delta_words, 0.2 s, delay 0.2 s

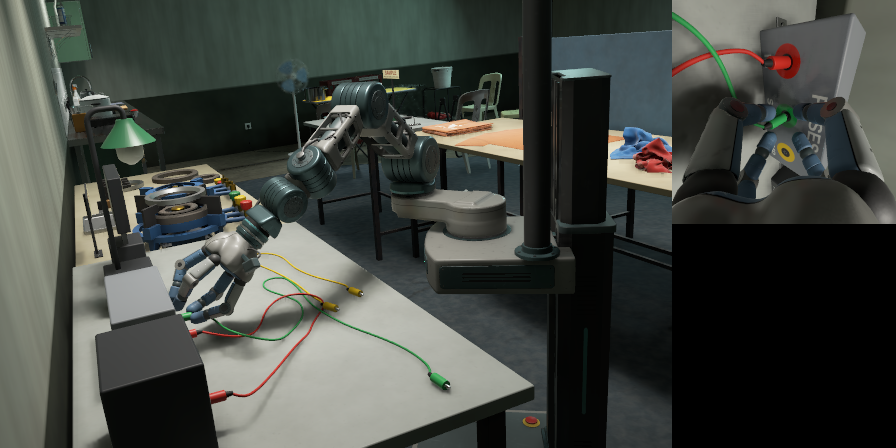R -313 431 1012, -73 61 -31, -68 -56 48, 39, tips 0 -28 157, 30 0 158, 0 30 158, -28 0 157. Base. Camera 502, -3 29 96, 100 10 0

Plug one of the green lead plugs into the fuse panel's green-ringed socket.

R right 9 down 12 away 5 tipaway 0 close 14t500505499i492500498m500493498r506500499
